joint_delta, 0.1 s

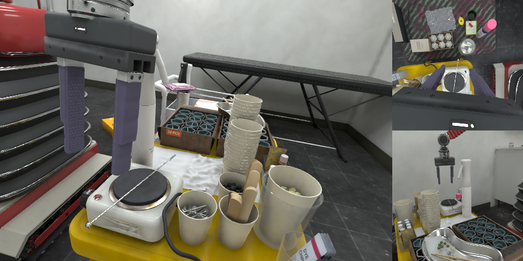R joints -61 73 48 -8 57 80, 421 656 182, 12 -3 -99, -26 -97 -1, 77. Camera 641 820 345, -90 -13 -41, -20 97 12

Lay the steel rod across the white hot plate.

done
